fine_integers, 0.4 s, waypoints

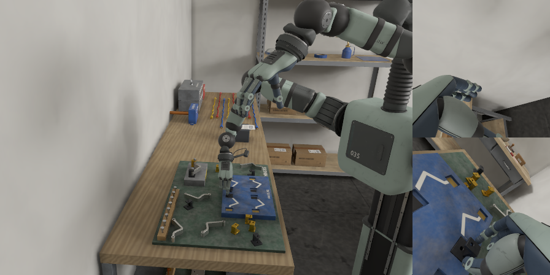R 370 -401 916, -1 2 -100, 53 85 1, 14, tips 13 20 104, 13 59 105, 5 35 61, -8 34 55. L 566 58 1415, 0 0 -100, -100 0 0, 81, tips 13 10 103, 18 -89 104, 3 -89 105, -11 -90 102. Base. Camera 951 604 1613, -40 -84 -38, -90 43 2
37000,-40112,91610,-8558,-30052,-217,1387,1275,2038,10422,1262,5865,10535,532,3506,6064,-829,3381,5521,56640,5762,141519,-22211,22208,42,8060,1262,1030,10332,1775,-8900,10427,334,-8949,10526,-1056,-9013,10209,0,0,0

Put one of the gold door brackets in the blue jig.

37125,-40025,92850,-8681,-30006,-258,2235,1274,1429,10421,1263,6465,10535,532,3606,6164,-834,3419,5491,56699,5787,141477,-22213,22210,30,8060,1261,1029,10332,1776,-8900,10427,335,-8949,10526,-1057,-9013,10209,-27,-10,-3
